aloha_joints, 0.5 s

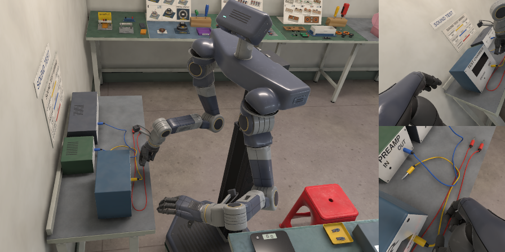R joints 59 -16 -73 106 -29 -87 124, 399 -117 74, 48 39 -79, -18 -83 -52, 12, tips 17 28 106, 18 67 108, 6 44 74, -10 40 66, -21 39 60. L joints 85 32 -49 97 88 -94 -61, 421 311 256, 27 -34 -90, -56 71 -44, 96, tips 15 12 123, 21 -106 124, 4 -106 125, -13 -107 122, -28 -104 102. Torso joints 683. Base. Camera 765 918 1198, -39 -68 -62, -89 44 9
[1.480, 0.554, -0.853, 1.701, 1.531, -1.633, -1.073, 1.00, 0.015, 0.012, 0.123, 0.021, -0.106, 0.124, 0.004, -0.106, 0.125, -0.013, -0.107, 0.122, -0.028, -0.104, 0.102, 1.027, -0.275, -1.270, 1.851, -0.505, -1.515, 2.172, 0.12, 0.017, 0.028, 0.106, 0.018, 0.067, 0.108, 0.006, 0.044, 0.074, -0.010, 0.040, 0.066, -0.021, 0.039, 0.060, 0.683, 0.000, 0.000, 0.000]

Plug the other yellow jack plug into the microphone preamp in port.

[1.478, 0.556, -0.853, 1.699, 1.531, -1.632, -1.073, 1.00, 0.015, 0.012, 0.123, 0.021, -0.106, 0.124, 0.004, -0.106, 0.125, -0.013, -0.107, 0.122, -0.028, -0.104, 0.102, 0.791, -0.275, -0.840, 1.930, -0.522, -1.309, 1.714, 0.13, 0.017, 0.029, 0.106, 0.018, 0.066, 0.107, 0.006, 0.044, 0.074, -0.010, 0.040, 0.066, -0.021, 0.039, 0.060, 0.683, 0.000, 0.000, 0.000]
